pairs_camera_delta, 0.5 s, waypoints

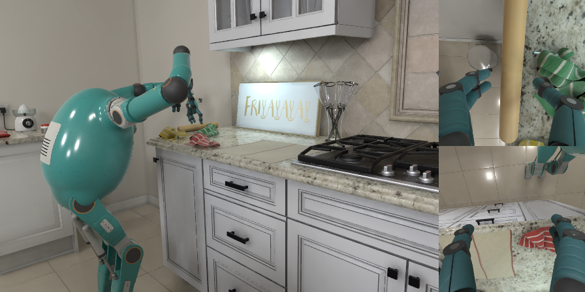R -151 -158 1543, 4 98 19, -61 -13 78, 126, tips 0 -75 146, 12 74 147, -12 74 147. L -144 -157 2269, 24 91 34, 63 12 -77, 72, tips 0 45 146, 12 -44 147, -12 -44 147. Base. Camera 1242, -3 -98 -19

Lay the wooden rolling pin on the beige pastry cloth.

R: position x=+0 y=+0 z=+0 | L: position x=+9 y=+38 z=+13 rotation rx=+0.1 ry=+0.0 rz=+0.0 grip=+1 thumb thumb_x=+0 thumb_y=+1 thumb_z=+0 index index_x=+0 index_y=+0 index_z=+0 middle middle_x=+0 middle_y=+0 middle_z=+0
